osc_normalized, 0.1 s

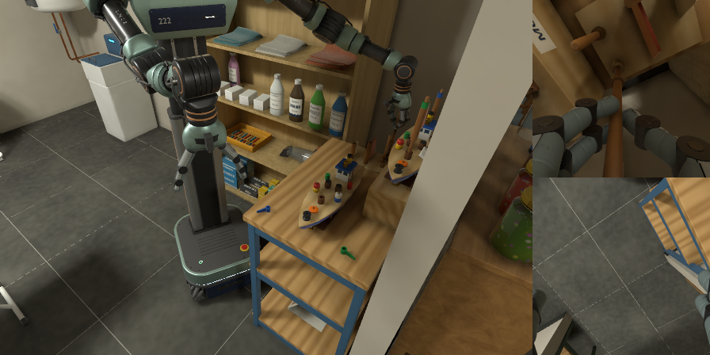R 615 -88 350, 0 0 -100, 0 100 0, 126, tips 0 -75 146, 12 74 147, -12 74 147. L 345 738 179, -1 13 -99, -100 0 1, 0, tips 0 8 145, 12 -10 147, -12 -5 146. Base. Camera 1173 -185 785, -73 30 -62, 39 92 0

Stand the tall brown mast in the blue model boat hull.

[0.000, 0.000, 0.000, 0.000, 0.000, 0.000, -1.00, 0.000, 0.000, 0.000, 0.000, 0.000, 0.000, 0.000, 0.000, 0.000, 0.003, -0.005, 0.108, -0.002, 0.003, -0.001, 1.00, 0.000, 0.006, 0.007, 0.000, 0.000, 0.000, 0.000, 0.010, -0.003, 0.000, 0.000, 0.000]
